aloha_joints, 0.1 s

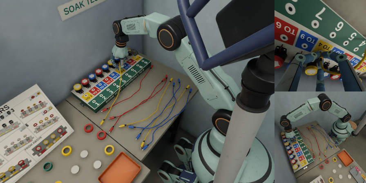R joints 9 40 64 13 62 -105, 618 -58 60, 8 15 -98, -1 99 15, 4, tips 0 -8 145, 9 7 144, -9 6 144. Torso joints 169. Base. Camera -1 489 781, 43 -49 -76, -77 -64 -3
[0.158, 0.699, 1.122, 0.221, 1.085, -1.829, 0.03, 0.000, -0.008, 0.145, 0.009, 0.007, 0.144, -0.009, 0.006, 0.144, 0.169, 0.000, 0.000, 0.000]

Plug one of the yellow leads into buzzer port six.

[0.157, 0.703, 1.122, 0.222, 1.082, -1.831, 0.16, 0.000, 0.016, 0.129, -0.017, -0.009, 0.122, 0.019, -0.009, 0.121, 0.169, 0.000, 0.000, 0.000]
